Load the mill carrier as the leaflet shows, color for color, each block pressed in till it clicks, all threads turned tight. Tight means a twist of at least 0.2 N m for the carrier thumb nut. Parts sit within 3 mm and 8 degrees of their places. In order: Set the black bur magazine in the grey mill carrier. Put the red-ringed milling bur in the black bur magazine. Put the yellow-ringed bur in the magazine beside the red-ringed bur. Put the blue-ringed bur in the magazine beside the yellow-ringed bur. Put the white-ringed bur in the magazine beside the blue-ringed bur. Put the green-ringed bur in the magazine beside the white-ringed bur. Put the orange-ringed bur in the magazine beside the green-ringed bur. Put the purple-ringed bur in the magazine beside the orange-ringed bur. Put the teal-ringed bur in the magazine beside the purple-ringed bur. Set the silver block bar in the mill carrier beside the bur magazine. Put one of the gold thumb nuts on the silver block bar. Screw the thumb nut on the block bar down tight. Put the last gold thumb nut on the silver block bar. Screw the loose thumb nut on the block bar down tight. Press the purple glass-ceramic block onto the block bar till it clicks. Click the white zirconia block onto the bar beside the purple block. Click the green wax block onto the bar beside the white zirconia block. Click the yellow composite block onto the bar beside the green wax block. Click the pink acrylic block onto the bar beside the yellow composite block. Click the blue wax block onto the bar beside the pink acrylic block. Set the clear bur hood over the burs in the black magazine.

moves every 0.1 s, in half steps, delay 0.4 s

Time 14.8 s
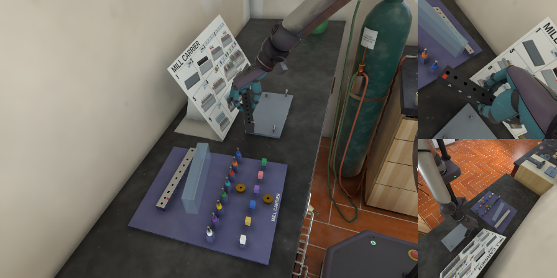C543 R514641434500600499401500510021t515528624i524564626m506564625r490542556l478542551e585526393

R525554541e505536547
R511536517e504524530
Re501512515
R502504499501502502500
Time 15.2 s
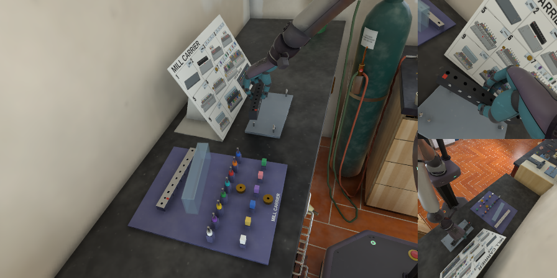C543 R524648453500600499406500534021t515528624i524564626m506564625r490542556l478542551e587531401

R504498498
hold
hold
hold
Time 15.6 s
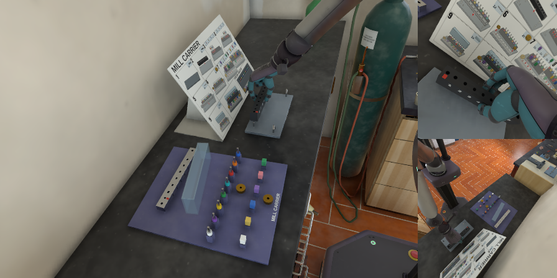C543 R526654457500600500408500539021t515528624i524564626m506564625r490542556l478542551e588534405

R498500496
R497502495
R496506493498500501500
R496508491
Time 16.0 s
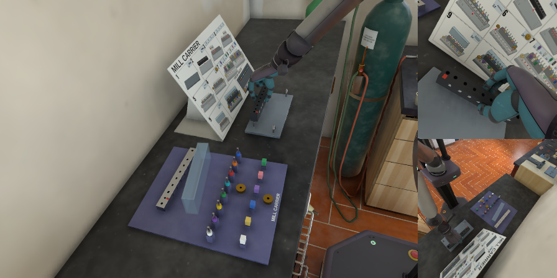C543 R526654457500600500408500540021t515528624i524564626m506564625r490542556l478542551e588534405

R496508493
R499508494
R501506497501498502500
R502506499
R502508499e498508505
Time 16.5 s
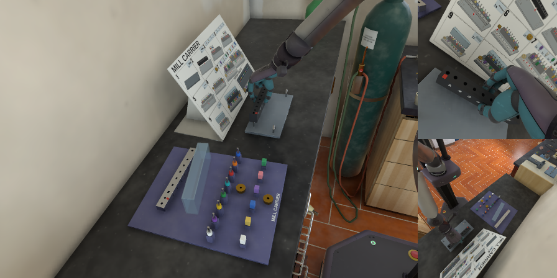C543 R525655456500600499408500540021t515528624i524564626m506564625r490542556l478542551e588535406

R501510497e496508504
R501512497e496510504
R501512497e500510509
R501512497e501512511
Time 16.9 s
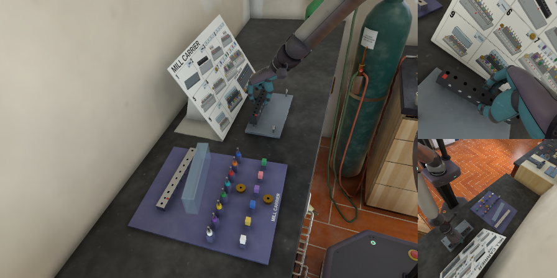C543 R525657456499600499408499539021t515528624i524564626m506564625r490542556l478542551e589536408

R501512497e502510513
R501510497
R502508499
hold
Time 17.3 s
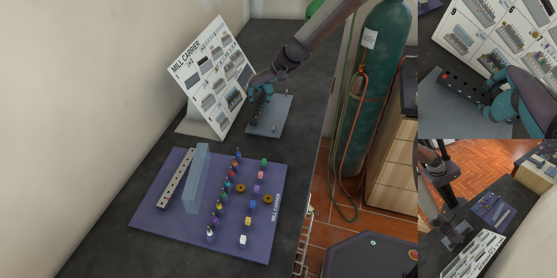C543 R525659455499600499408499539021t515528624i524564626m506564625r490542556l478542551e589537409

hold
hold
R502498499
hold
